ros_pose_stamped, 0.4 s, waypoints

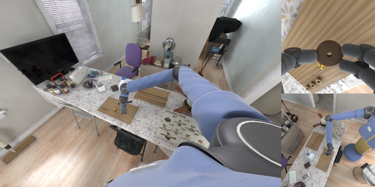R 769 -98 842, 35 5 -94, -92 19 -34, 37, tips 0 -30 158, 15 31 160, -15 30 160. Base. Head -23 46. Camera 133 -37 1697, 64 -27 -72, -39 -92 0
pose: {position: {x: 0.7693, y: -0.0985, z: 0.8421}, orientation: {x: -0.630, y: 0.756, z: -0.095, w: 0.153}}
gripper: {position: 0.0374}
thumb: {thumb_x: 0.0000, thumb_y: -0.0298, thumb_z: 0.1583}
index: {index_x: 0.0152, index_y: 0.0305, index_z: 0.1598}
middle: {middle_x: -0.0152, middle_y: 0.0296, middle_z: 0.1595}
base: {forward: 0.0000, left: 0.0000, turn_left: 0.000}
head: {pan: -0.400, tilt: 0.799}

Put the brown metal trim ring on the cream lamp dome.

pose: {position: {x: 0.7224, y: -0.2384, z: 0.8748}, orientation: {x: -0.625, y: 0.746, z: -0.147, w: 0.176}}
gripper: {position: 0.0229}
thumb: {thumb_x: 0.0000, thumb_y: -0.0264, thumb_z: 0.1562}
index: {index_x: 0.0152, index_y: 0.0268, index_z: 0.1587}
middle: {middle_x: -0.0152, middle_y: 0.0263, middle_z: 0.1588}
base: {forward: -0.0001, left: 0.0000, turn_left: 0.000}
head: {pan: -0.397, tilt: 0.799}
